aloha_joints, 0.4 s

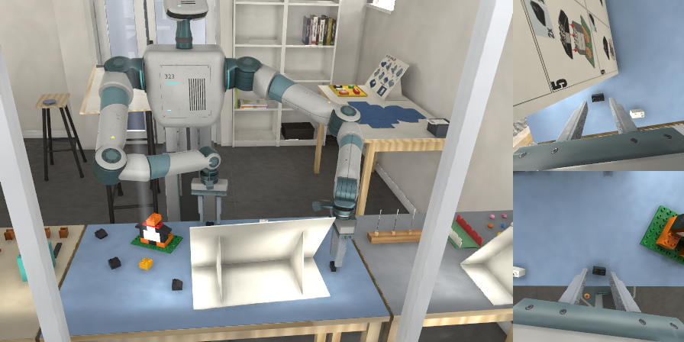R joints 65 5 -105 115 -120 86 -55, 349 75 33, 0 0 -100, -18 -98 0, 52. L joints 67 53 -85 74 80 -73 -72, 644 477 50, 0 0 -100, -100 6 0, 52. Torso joints 808. Base. Camera 1714 17 934, -88 15 -45, 15 99 3
[1.161, 0.929, -1.475, 1.294, 1.393, -1.282, -1.250, 0.41, 1.131, 0.086, -1.833, 1.999, -2.099, 1.502, -0.968, 0.41, 0.808, 0.000, 0.000, 0.000]

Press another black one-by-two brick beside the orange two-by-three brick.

[1.161, 0.929, -1.475, 1.294, 1.393, -1.281, -1.250, 0.41, 1.108, 0.088, -1.855, 1.972, -2.129, 1.479, -0.982, 0.41, 0.808, 0.000, 0.000, 0.000]
